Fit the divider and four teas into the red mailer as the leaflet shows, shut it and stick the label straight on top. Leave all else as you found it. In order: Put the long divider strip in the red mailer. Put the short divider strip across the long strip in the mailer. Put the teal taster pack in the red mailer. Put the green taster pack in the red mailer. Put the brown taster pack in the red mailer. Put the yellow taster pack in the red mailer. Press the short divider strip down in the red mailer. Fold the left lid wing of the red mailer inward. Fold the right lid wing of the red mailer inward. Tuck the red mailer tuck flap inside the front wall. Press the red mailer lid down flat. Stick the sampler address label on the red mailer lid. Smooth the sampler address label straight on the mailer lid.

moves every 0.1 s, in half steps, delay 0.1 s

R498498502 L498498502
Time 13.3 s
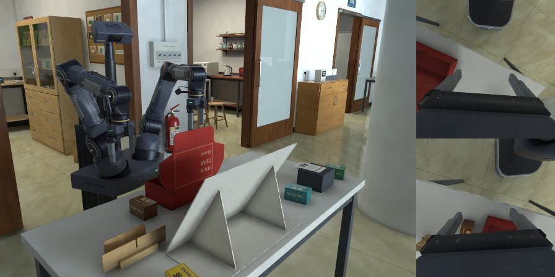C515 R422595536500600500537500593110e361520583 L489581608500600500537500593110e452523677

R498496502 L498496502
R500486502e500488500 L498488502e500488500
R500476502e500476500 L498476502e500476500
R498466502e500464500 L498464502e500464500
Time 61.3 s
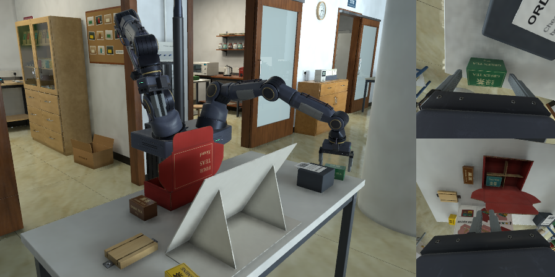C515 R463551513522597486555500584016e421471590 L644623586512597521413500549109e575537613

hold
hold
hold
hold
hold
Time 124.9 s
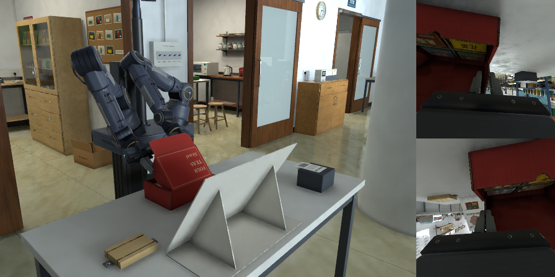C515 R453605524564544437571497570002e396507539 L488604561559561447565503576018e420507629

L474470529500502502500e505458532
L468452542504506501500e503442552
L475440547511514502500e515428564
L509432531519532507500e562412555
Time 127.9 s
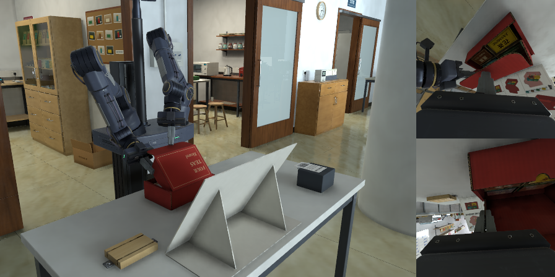C515 R453605524565544438570496571002e395507539 L465587553499587450600499498000e444485637

hold
R500498502
hold
R493494507
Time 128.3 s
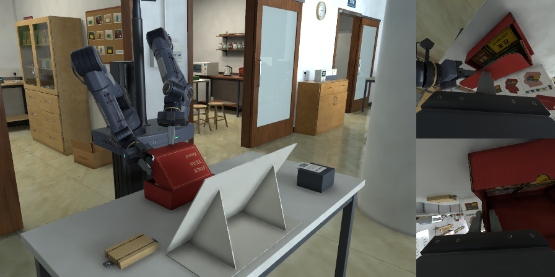C515 R453605524565544438570496571018e396507539 L466587553499587450600500498000e444485637

R481484521
R466472526
R450460516
R446456491503500504500
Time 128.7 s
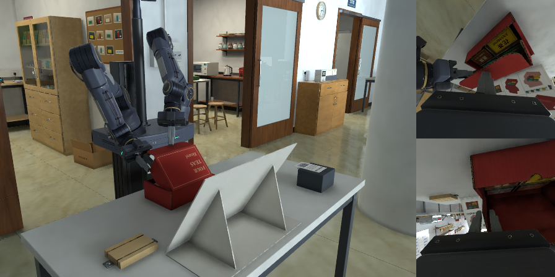C515 R448601527565544438571496571018e390501543 L466587553499587450600499498000e444485637

R456458453510500511500
R475470423518498521500
R500490415528498534500
R525504417535498541540
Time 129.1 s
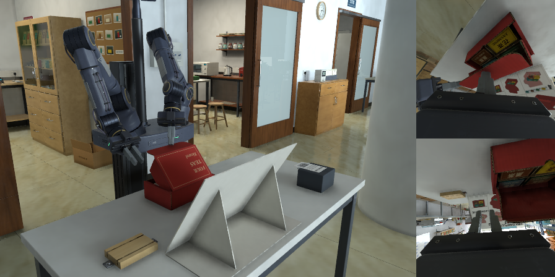C515 R441594518561554442570497571018e384487557 L466587553499587450600499498000e444485637

R554510432538498544540
R577514451540498548540
R596514482540498546540e602524469
R604514505540498544540
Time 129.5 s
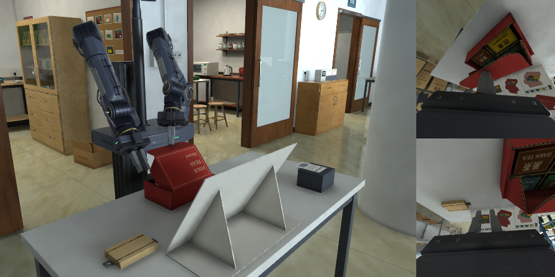C515 R451596502539584462569500572025e394485558 L466587553499587450600499498000e444485637

R603518523535498541531
R606522537533498537500
R601528548530498534500
R592532556529498530500
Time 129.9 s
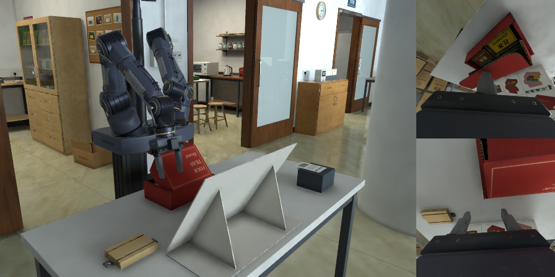C515 R477601506509599491568501573070e424499550 L466587553499587450600499498000e443485637

R577540562527498526500
R562546565522498523500
R534552547513498516500
R511560529505498507500
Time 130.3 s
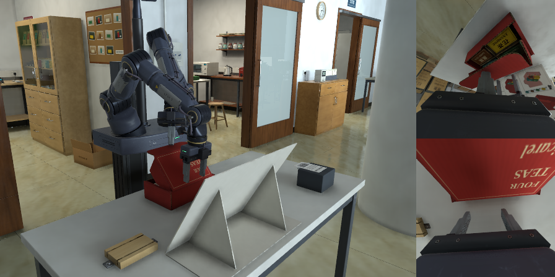C515 R491609517492599508567500574070e439511549 L466587553499587450600499498000e443485637

R496554515502500502500
R493542509
R497522505
hold
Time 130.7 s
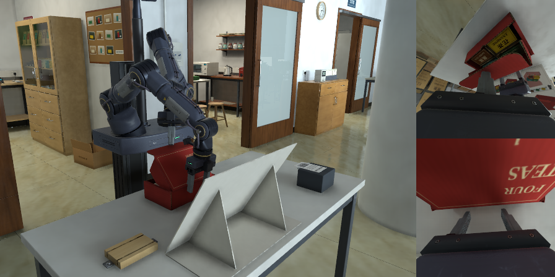C515 R492621522488599511567500575070e444519548 L466587553499587450600499498000e443485637

hold
R498498502
hold
R495498507
R492498512498502498500 L498500502
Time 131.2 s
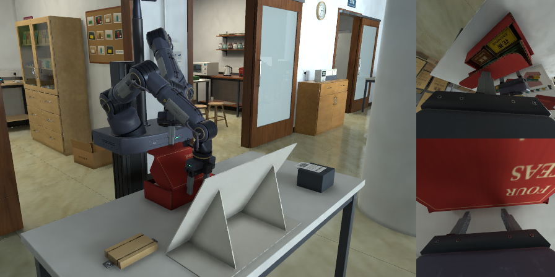C515 R492622522488599511567500575070e444519548 L466587553499587450600499498000e443485637

R494498511 L497514507500502500500
R497496507500500500500 L498530511
L503544508500502500500
L506550501
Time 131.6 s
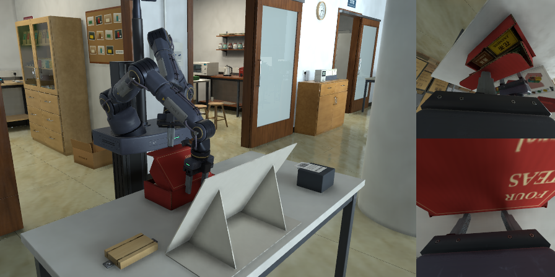C515 R491621523489599510567500574070e443517549 L465592554499587450600500497000e447485635

L508544499
L510528496
L510520496
L510518496
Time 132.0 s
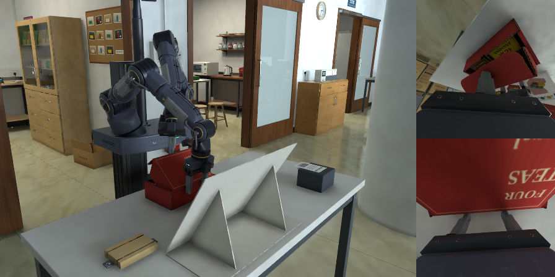C515 R491622523489599510567500574070e443517549 L466599553498587450600500496000e452487631

L508520499
L506520499
L506520499
L508520499
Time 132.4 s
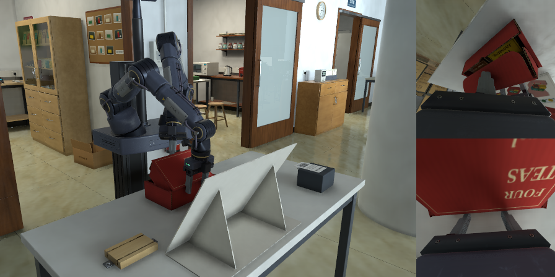C515 R491622523489599510567500574070e443517549 L466603553498587450600500495000e456489628

L504522501
L504520501
L503518504
L503518504
